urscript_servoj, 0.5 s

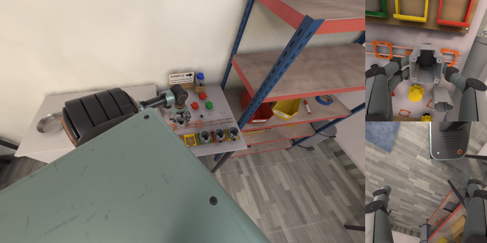R joints -46 9 138 6 -91 -83, 181 -254 100, 1 0 -100, 0 100 0, 126, tips 0 -75 146, 12 74 147, -12 74 147. L joints -12 42 104 42 -87 -17, 371 421 94, 2 -1 -100, -89 45 -2, 49, tips 0 33 145, 12 -33 146, -12 -33 147. Torso joints 927. Base. Head 51 57. Camera 95 57 795, 34 42 -84, 78 -63 0
servoj([-0.7966, 0.1590, 2.4040, 0.1079, -1.5952, -1.4535]) # right
rq_move(0) # right
set_thumb([0.000, -0.075, 0.146]) # right
set_index([0.012, 0.074, 0.147]) # right
set_middle([-0.012, 0.074, 0.147]) # right
servoj([-0.2027, 0.7405, 1.8128, 0.7289, -1.5260, -0.3009]) # left
rq_move(156) # left
set_thumb([0.000, 0.033, 0.145]) # left
set_index([0.012, -0.033, 0.146]) # left
set_middle([-0.012, -0.033, 0.147]) # left
set_torso([0.927])
set_base([0.000, 0.000, 0.0000])
set_head([0.8942, 1.0001])

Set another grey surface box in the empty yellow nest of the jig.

servoj([-0.7944, 0.1578, 2.4030, 0.1074, -1.5970, -1.4545]) # right
servoj([-0.2862, 0.4796, 2.0696, 0.4942, -1.6373, -0.2833]) # left
rq_move(187) # left
set_thumb([0.000, 0.020, 0.143]) # left
set_index([0.012, -0.022, 0.144]) # left
set_middle([-0.012, -0.022, 0.145]) # left
set_base([0.000, 0.000, -0.0001])
set_head([0.8924, 1.0002])
